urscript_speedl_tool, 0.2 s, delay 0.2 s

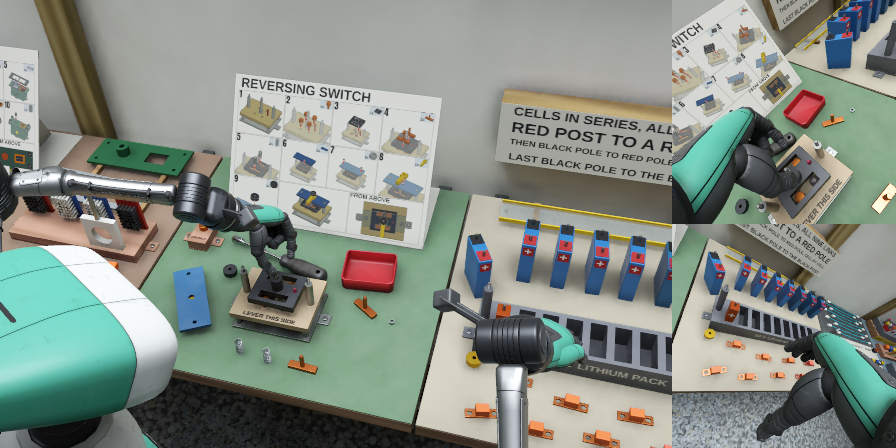R 217 858 585, 0 100 0, 68 0 73, 96, tips 15 -12 123, 21 106 124, 4 106 125, -13 107 122, -28 104 102. L -146 939 895, 19 97 -17, -64 -1 -77, 20, tips 14 -22 125, 15 -71 126, 6 -43 74, -10 -41 66, -22 -39 59. Base. Camera 1926, -4 69 72, 100 5 0

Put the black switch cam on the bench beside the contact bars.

speedl(in_tool([0.000, 0.000, 0.000, 0.00, 0.00, 0.00]), a=5) # right
rq_move(0) # right
set_thumb([0.000, 0.000, 0.000]) # right
set_index([0.000, 0.000, 0.000]) # right
set_middle([0.000, 0.000, 0.000]) # right
set_ring([0.000, 0.000, 0.000]) # right
set_little([0.000, 0.000, 0.000]) # right
speedl(in_tool([-0.027, 0.002, 0.079, 0.02, 0.00, 0.02]), a=5) # left
rq_move(204) # left
set_thumb([0.000, 0.000, 0.000]) # left
set_index([0.000, 0.000, 0.000]) # left
set_middle([0.000, 0.000, 0.000]) # left
set_ring([0.000, 0.000, 0.000]) # left
set_little([0.000, 0.000, 0.000]) # left
set_base([0.000, 0.000, 0.00])
